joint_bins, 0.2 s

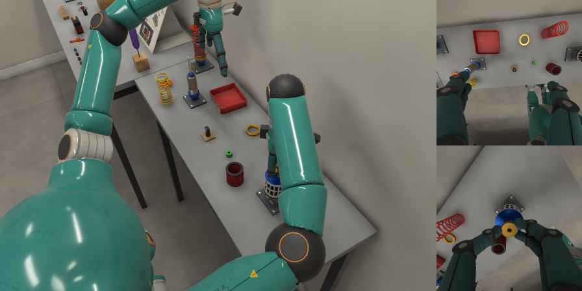R joints 133 29 -66 70 101 -105 -163, 516 60 145, 0 0 -100, -55 -83 0, 19, tips 0 -20 145, 12 16 147, -12 15 147. L joints 164 89 -104 81 -64 115 -63, 476 384 274, 0 0 -100, 0 -100 0, 126, tips 0 75 145, 12 -74 147, -12 -74 147. Torso joints 349. Base. Camera 240 -401 826, 18 64 -75, 94 -34 -7

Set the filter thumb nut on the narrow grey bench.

129 128 129 127 128 127 127 7 128 127 128 128 129 128 128 129 128 128 128 128 128 128 128 128 255 128 128 128 128 128 128 128 128 128 128 128 128 128
